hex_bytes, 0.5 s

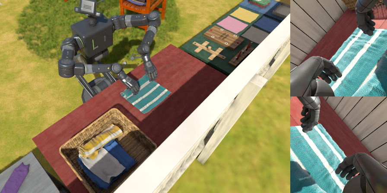R -71 1098 910, 7 99 -7, 91 -10 -40, 44, tips 15 17 124, 21 76 125, 4 76 125, -12 77 122, -27 79 109. L 50 1098 1039, 7 100 -7, -44 9 90, 44, tips 15 -17 124, 21 -76 125, 4 -76 125, -13 -77 121, -28 -79 109. Base. Camera 1951, 1 79 61, 100 -2 0

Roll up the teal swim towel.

87D6B675C7367B98038BA80080080080080080080080080080080080080080080087794C7668C77BC7FE89C800800800800800800800800800800800800800800800800800800
